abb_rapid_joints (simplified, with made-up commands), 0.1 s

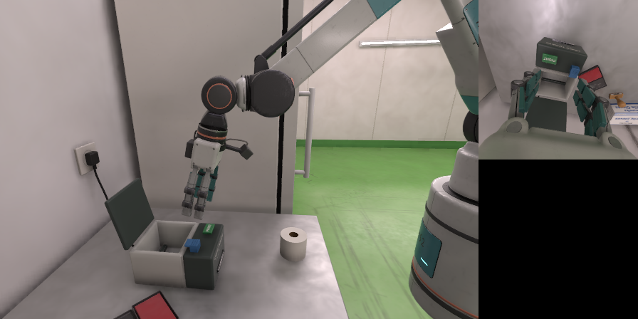R joints -19 38 129 -2 76 11, 715 231 199, 24 4 -97, -15 99 0, 76. Torso joints 169. Camera 471 719 479, 27 -91 -32, -96 -28 -2
MoveAbsJ [-19.4,38.4,128.6,-2.4,76.2,11.2], v10, fine, tool0;
g_MoveTo 75.8;
Set_torso [169.3];

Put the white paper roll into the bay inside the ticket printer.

MoveAbsJ [-18.4,34.6,132.4,-1.7,79.5,9.9], v300, fine, tool0;
g_MoveTo 100.7;
